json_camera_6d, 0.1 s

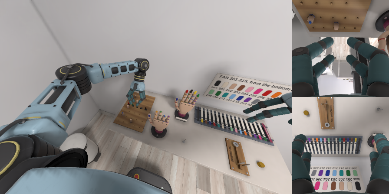R 430 80 330, 0 66 75, -94 -24 22, 112, tips 19 -66 131, 19 66 131, -19 66 131, -19 -66 131. L -63 32 592, -18 93 33, 94 26 -22, 22, tips 18 19 131, 19 -19 131, -19 -19 131, -19 19 131. Base. Camera 617, 0 -66 -75
{"right": {"position": [0.430, 0.080, 0.330], "rotation": [-0.328, 0.707, -0.627, -0.945, -0.244, 0.219], "gripper": 0.112, "thumb": [0.019, -0.066, 0.131], "index": [0.019, 0.066, 0.131], "middle": [-0.019, 0.066, 0.131], "ring": [-0.019, -0.066, 0.131]}, "left": {"position": [-0.063, 0.032, 0.592], "rotation": [0.290, -0.271, 0.918, 0.941, 0.258, -0.221], "gripper": 0.022, "thumb": [0.018, 0.019, 0.131], "index": [0.019, -0.019, 0.131], "middle": [-0.019, -0.019, 0.131], "ring": [-0.019, 0.019, 0.131]}, "base": [0.000, 0.000, 0.000]}

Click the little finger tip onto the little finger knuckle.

{"right": {"position": [0.430, 0.080, 0.330], "rotation": [-0.328, 0.707, -0.627, -0.945, -0.244, 0.218], "gripper": 0.112, "thumb": [0.019, -0.066, 0.131], "index": [0.019, 0.066, 0.131], "middle": [-0.019, 0.066, 0.131], "ring": [-0.019, -0.066, 0.131]}, "left": {"position": [-0.106, 0.034, 0.647], "rotation": [0.540, -0.230, 0.810, 0.795, 0.454, -0.402], "gripper": 0.021, "thumb": [0.018, 0.020, 0.131], "index": [0.019, -0.019, 0.131], "middle": [-0.019, -0.019, 0.131], "ring": [-0.019, 0.019, 0.131]}, "base": [0.000, 0.000, 0.000]}
